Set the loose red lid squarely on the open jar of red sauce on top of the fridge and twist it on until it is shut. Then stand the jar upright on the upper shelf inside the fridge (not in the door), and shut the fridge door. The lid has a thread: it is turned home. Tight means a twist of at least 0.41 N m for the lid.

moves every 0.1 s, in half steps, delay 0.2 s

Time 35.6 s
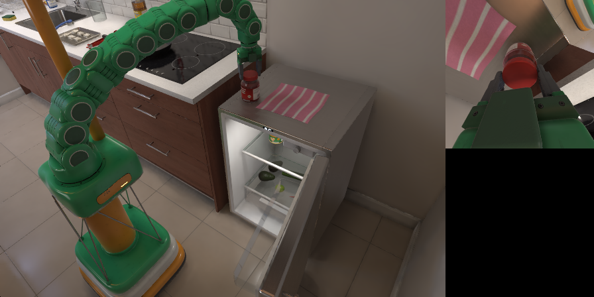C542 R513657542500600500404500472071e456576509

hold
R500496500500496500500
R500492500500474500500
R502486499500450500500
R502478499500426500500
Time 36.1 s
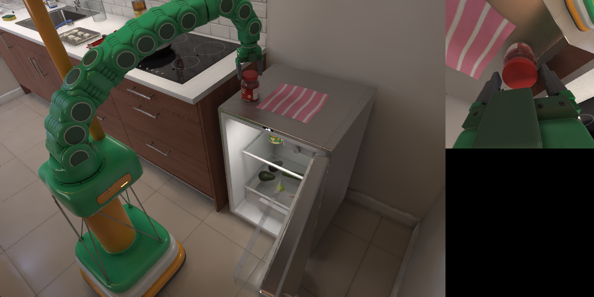C542 R513657542500600500405500470086e456576509

R500474500500410500500
R500480500500404500500
R500486500501402502492
R499494498501402502500
R499498498500402500483
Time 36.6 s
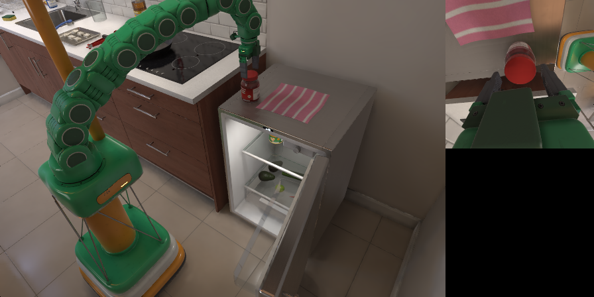C542 R513652542500600500451500413086e456573508

R500500500500402500500
R499500503500402500489
R500500500500404500500
R500500500500404500495
R502500499500406500500
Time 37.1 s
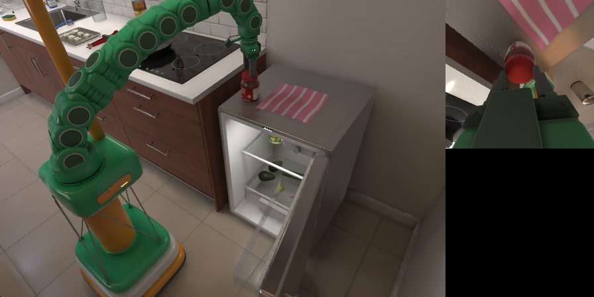C542 R513652542500600500547500412055e457572506

R500502500500412500500
R499506498500436500500
R498512501500464500500
R500514500500484500500
R500516500
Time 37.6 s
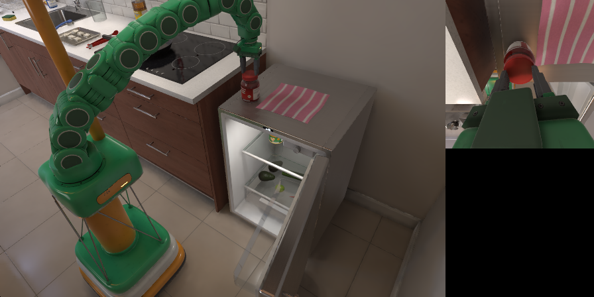C542 R513653542500600500591500459050e458573505

hold
hold
R500520500500502500500
R500524500500506500500
R500526500500518500500
R500528500500530500500
